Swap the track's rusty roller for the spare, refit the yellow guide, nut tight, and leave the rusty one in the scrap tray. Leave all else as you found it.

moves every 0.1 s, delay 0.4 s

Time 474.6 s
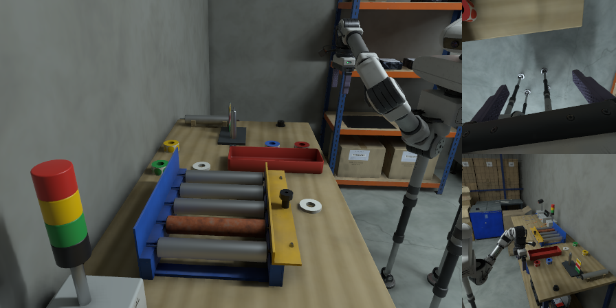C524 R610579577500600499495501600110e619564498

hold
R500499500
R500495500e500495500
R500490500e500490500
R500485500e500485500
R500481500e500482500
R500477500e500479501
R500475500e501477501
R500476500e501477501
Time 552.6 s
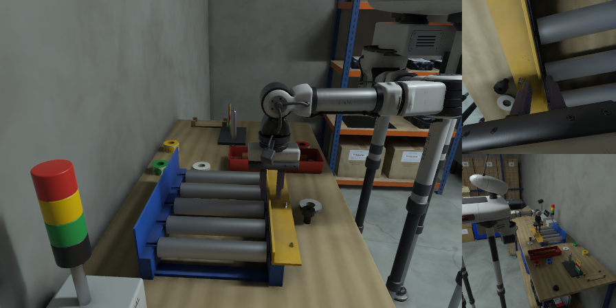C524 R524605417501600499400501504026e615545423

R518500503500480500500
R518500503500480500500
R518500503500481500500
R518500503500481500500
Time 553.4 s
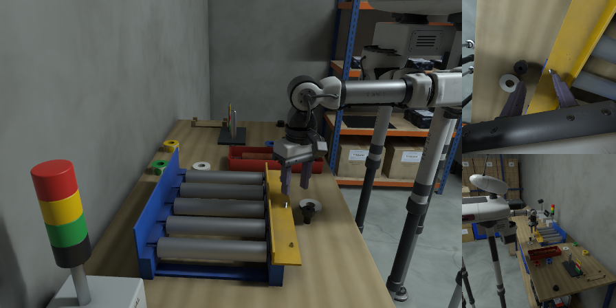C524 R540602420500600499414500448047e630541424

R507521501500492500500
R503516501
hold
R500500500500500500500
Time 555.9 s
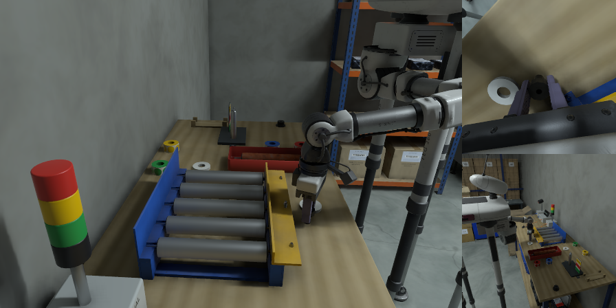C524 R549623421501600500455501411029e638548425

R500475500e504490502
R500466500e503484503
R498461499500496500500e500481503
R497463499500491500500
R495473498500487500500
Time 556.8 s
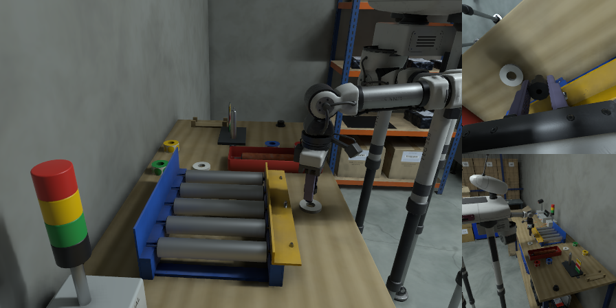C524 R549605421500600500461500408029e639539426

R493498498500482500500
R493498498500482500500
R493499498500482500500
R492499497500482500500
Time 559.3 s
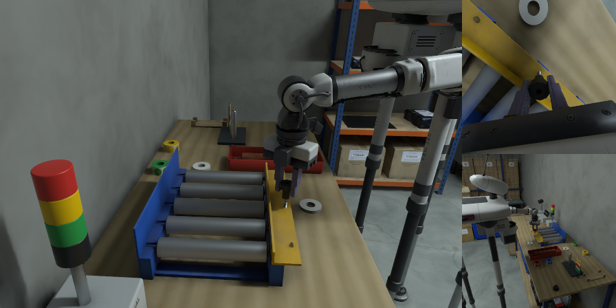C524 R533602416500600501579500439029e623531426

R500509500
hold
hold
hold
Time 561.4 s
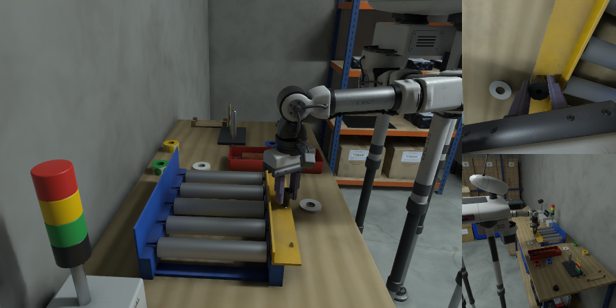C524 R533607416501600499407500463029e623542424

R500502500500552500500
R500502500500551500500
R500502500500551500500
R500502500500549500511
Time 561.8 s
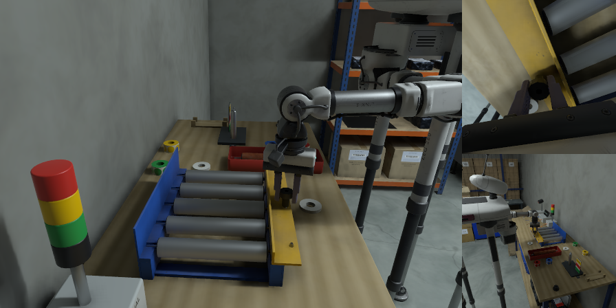C524 R533607416500600499407501538029e624545423

R500502500500533500500
R501502500500515500500
hold
hold
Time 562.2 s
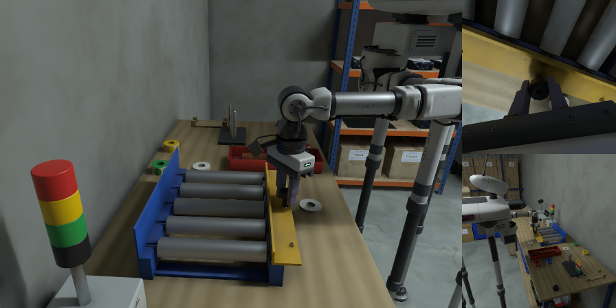C524 R533607416500600499458501591029e624547423

hold
hold
hold
R499500500500477500500
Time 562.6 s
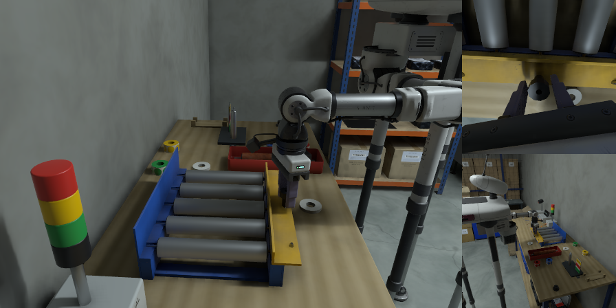C524 R534607416500600499479501598040e624548423

R500499500500454500500
R500499500500445500500e499498500
R500500500500444500500
R500500500501444500500
R500500500501444500500
R500500500500444500500
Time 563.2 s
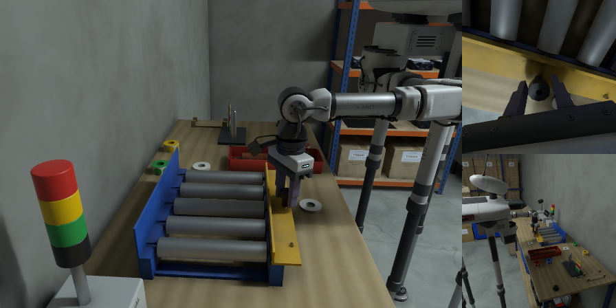C524 R533607416500600499448501585040e624547423

R500500500500444500500
R500499500500444500500
R500499500500444500500
R500500500500445500500
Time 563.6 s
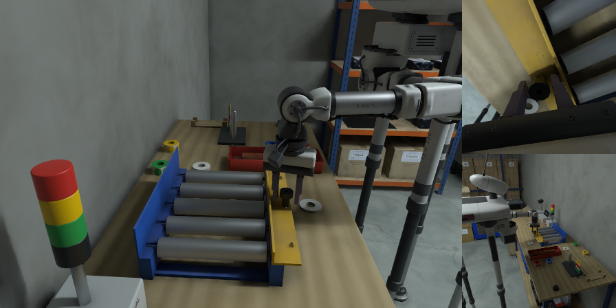C524 R533607416500600500402500519040e624546423

R500500500500445500500
R500499500500444500500
R500499500501444500500
R500500500500444500500
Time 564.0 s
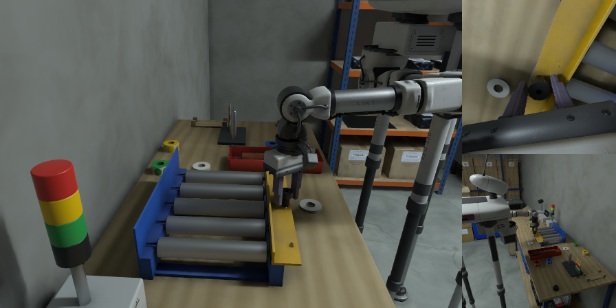C524 R533607416501600500420500440040e623542424

R500500500500444500500
R500499501500444500500
R500499500500444500500
R500499500500445500500
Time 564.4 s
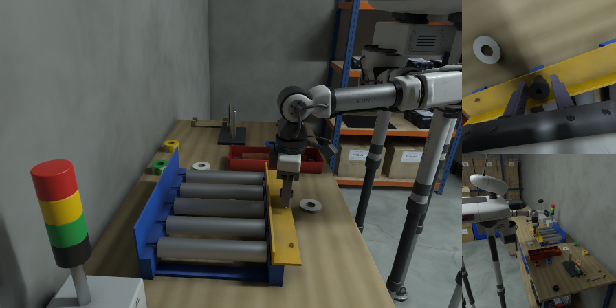C524 R534607416501600501489501401040e623539424

R500500500500445500500
R499500500500444500500
R499500500500444500500
R500499500500444500500
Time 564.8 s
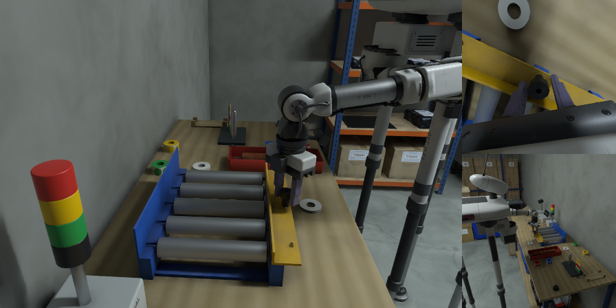C524 R533606416500600501566500425040e623535425

R500499500501444500500e501498501
R500500500501444500500e502507498
R500500500500444500500
R500499500500444500500
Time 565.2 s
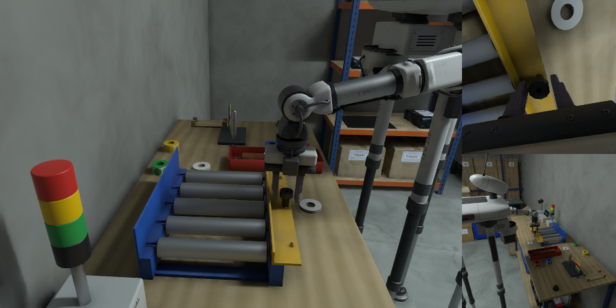C524 R533607416500600500600500498040e622530427

R500499500500448500460
R500500500500466500500
R500501500500489499500
R500500500500519500500
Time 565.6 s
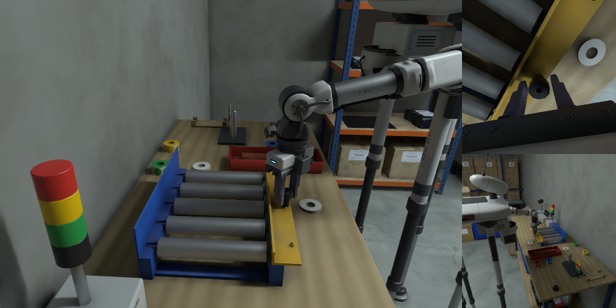C524 R533606416499600500569501573040e622529427

R500500500500543500500
R500500500500554500500e504517494
R500500500500556500500
R500500500500557500500
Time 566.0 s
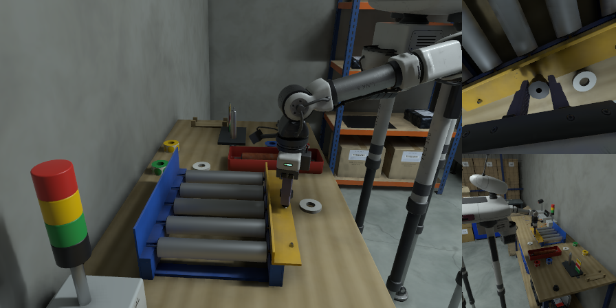C524 R533606416499600499525501597032e621525428

R500500500500556500500
R500500500500556500500
R500500500500556500500
R500500500500556500500
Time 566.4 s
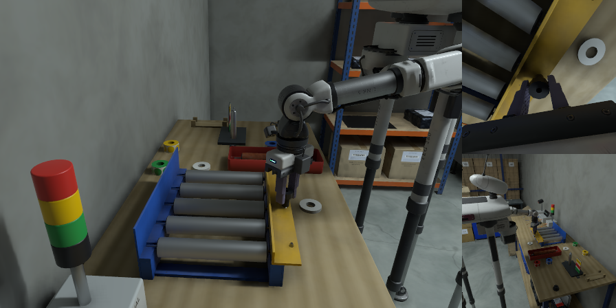C524 R533606416499600500583500556031e622530426

R500500500500556500500
R500500500500556500500
R500500500500557500500
R500500500500557500500
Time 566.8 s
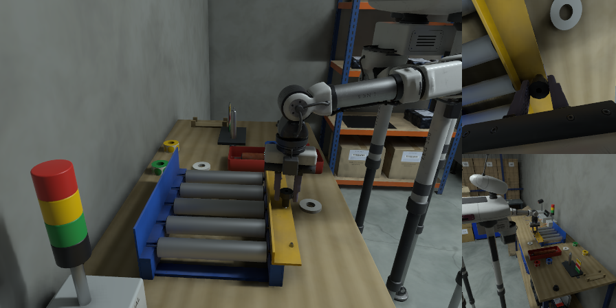C524 R533606416500600500597500477031e623535425

R500500500500556500500
R500500500500556500500
R501500500500556501500
R500500500500556500500
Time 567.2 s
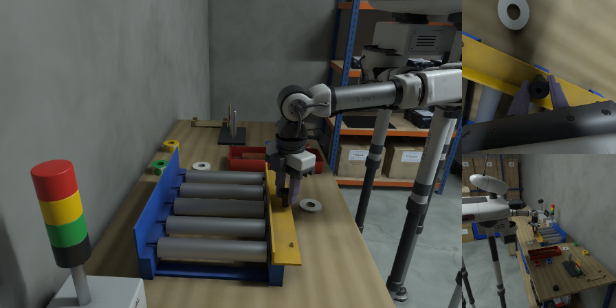C524 R533606416500600501548500412031e623539424

R501500500500556500500
R501500500500556500500
R500500500500556500500
R500500500500556500500
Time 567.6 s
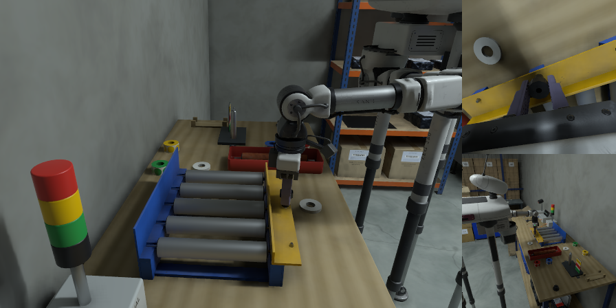C524 R533606416501600500477500403031e624542424

R500501500500556500500
R500501500500557500500e501509499
R500501500500557500500
R500501500500556500500
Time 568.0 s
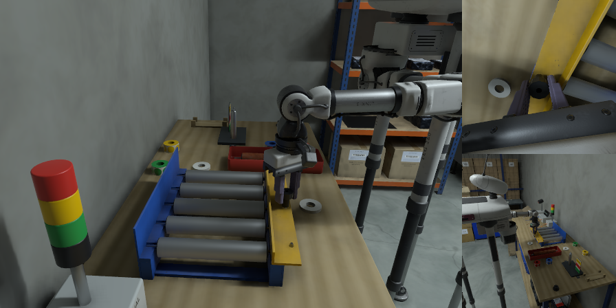C524 R533606416501600500413500451031e624545423

R500501500500556500500
R500501500500556500500
R500501500500553500510
R500501500500535500500
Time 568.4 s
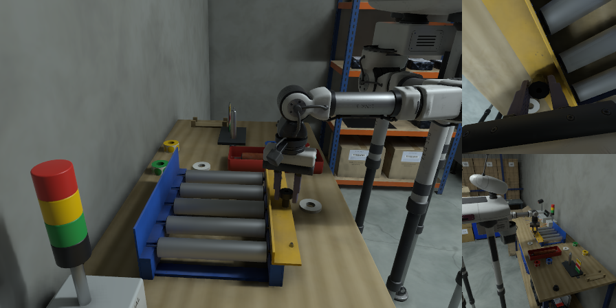C524 R533606416500600499409501542031e624548423

R500501500500515500500
hold
hold
hold
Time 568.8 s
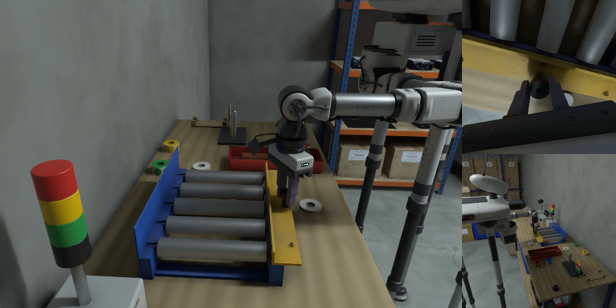C524 R533606416500600499468501595031e624549423

hold
hold
R500499500500477500500
R500499500500454500500
R500500500500445500500
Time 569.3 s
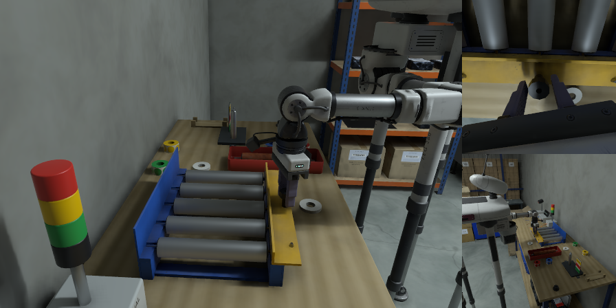C524 R533607416500600499481501598041e624550423

R500501500500444500500
R500500499500444500500
R500499500500444500500e499500500
R500500500500444500500
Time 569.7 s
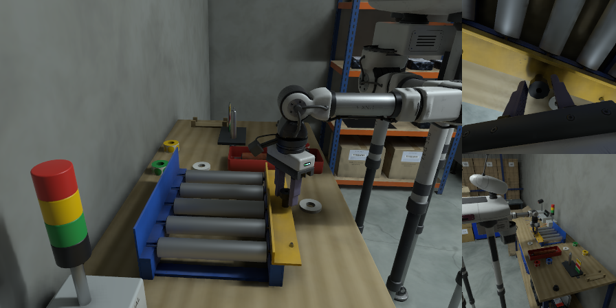C524 R533606416500600499441501581041e624549423

R500500500500444500500
R500500500500444500500
R500500501500444500500
R500500500500444500500
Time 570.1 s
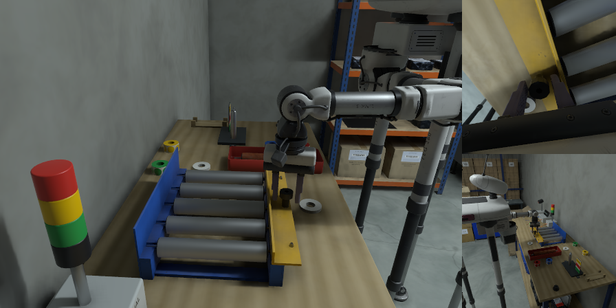C524 R533606416501600499401501511041e624547423

R500500500500444500500
R500500500500444500500
R500500500500444500500
R500500500500444500500
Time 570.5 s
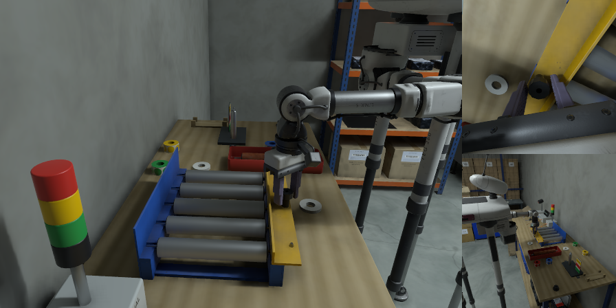C524 R533607416501600500425501434041e623545423

R500500500500444500500
R500500500500444500500
R500500500500444500500
R500500500500444500500
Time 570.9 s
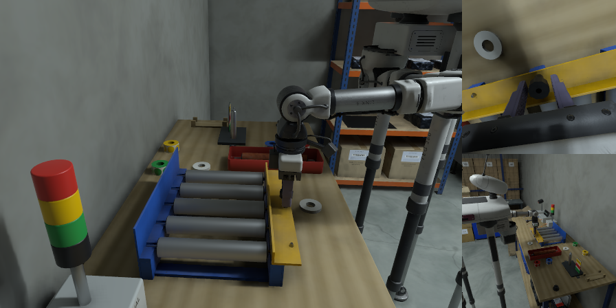C524 R533607416501600500498500400041e623543424

R500499500500444500500
R500500500500444500500
R500500500500444500500
R500500500500444500500
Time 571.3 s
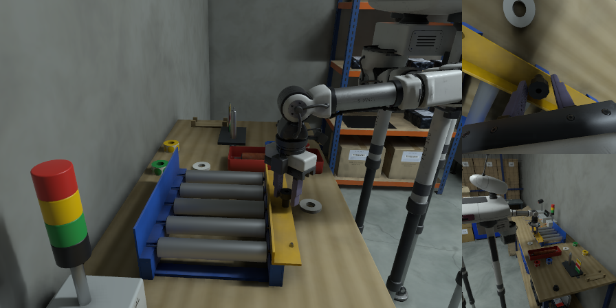C524 R533607416500600501565500424041e623539424

R500500500500444500500
R500500500500444500500e498490503
R500500500500444500500
R500500500500444500500
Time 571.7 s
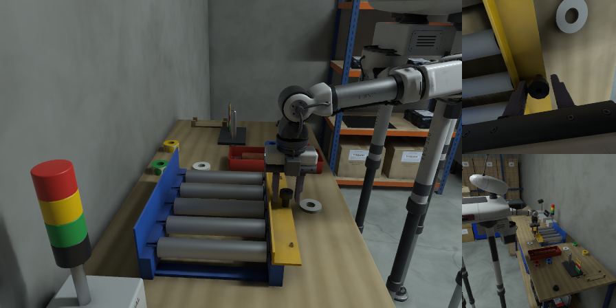C524 R533607416499600500600501508041e623534425

R499499500500448500460
R500499500500466500500
R500500500501489500500
R501501500501519500500
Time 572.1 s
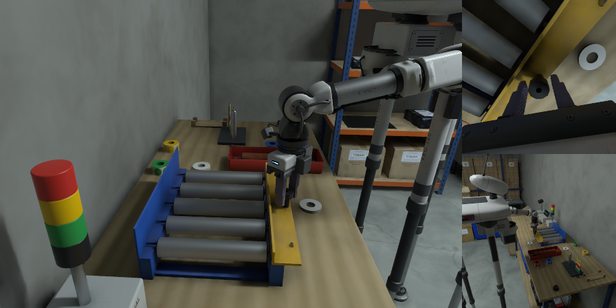C524 R534607416499600500569501572041e622530427

R500501500500543500500e504514495
R500501500500554500500
R500501500500556500500
R500501499500557500500
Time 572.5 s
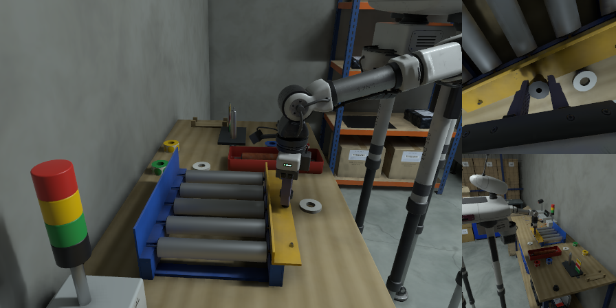C524 R533606416499600500526501597031e621526428

R500501499500556500500
R500501499500556500500
R500501500500556501500
R500501500500556501500
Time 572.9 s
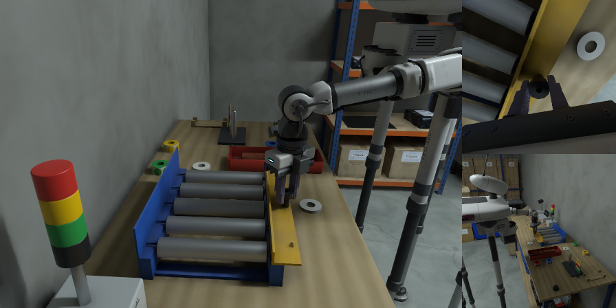C524 R533606416499600500588500547030e622531426

R500501499500556500500
R500501499500556501500
R500501499500556501500
R500501500500557500500
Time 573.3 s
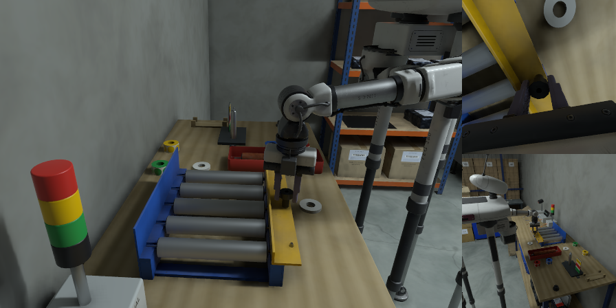C524 R533606416500600501594500466030e623536425

R500501500500557500500
R500501500500556501500
R500501500500556500500
R500501500500556500500
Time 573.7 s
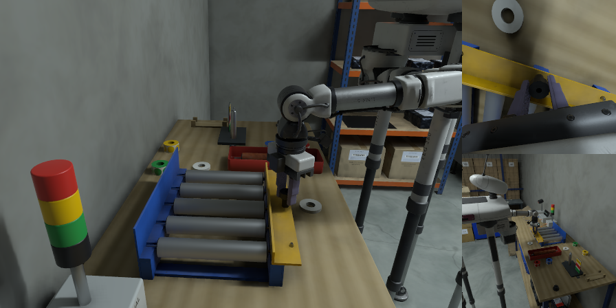C524 R533606416501600501538500408030e623539424

R500501500500556500500
R500501500500556500500
R500501500500556500500
R500501500500556500500e502509499
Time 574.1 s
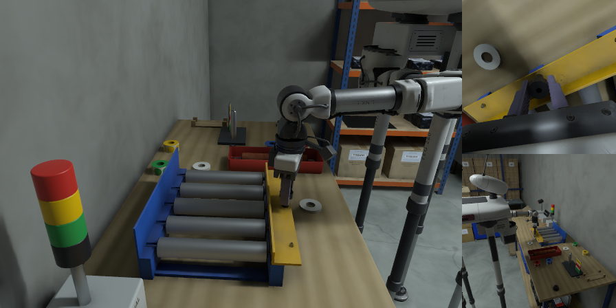C524 R533606416501600500457500410030e623543424

R500501500500557500500
R500501500500557500500
R500501500500556500500
R500501500500556500500
